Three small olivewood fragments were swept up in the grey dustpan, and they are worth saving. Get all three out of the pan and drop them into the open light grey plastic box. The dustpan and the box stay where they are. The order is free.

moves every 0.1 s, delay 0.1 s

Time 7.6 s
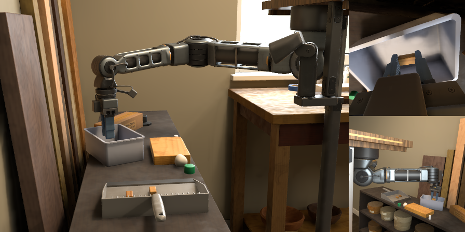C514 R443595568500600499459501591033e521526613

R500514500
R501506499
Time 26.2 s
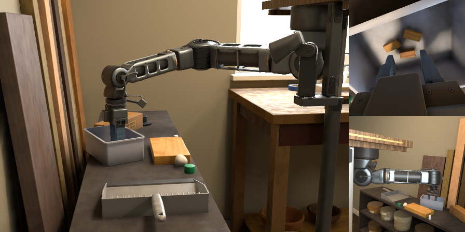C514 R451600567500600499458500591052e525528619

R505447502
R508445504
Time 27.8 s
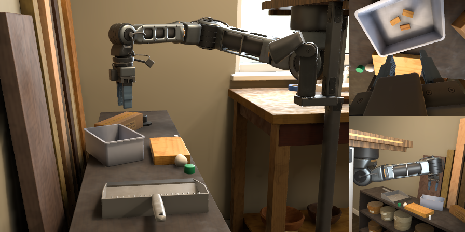C514 R458568571500600499458500591052e531510624

done
